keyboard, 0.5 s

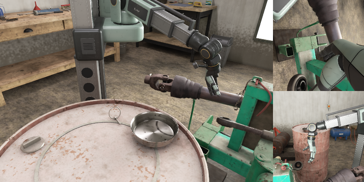R 391 498 853, 32 82 -48, 14 46 88, 96, tips 15 -12 123, 21 106 124, 4 106 125, -13 107 122. Camera 1313, 1 50 87, 100 -1 0

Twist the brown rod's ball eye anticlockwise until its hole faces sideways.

> d17 f40 s21
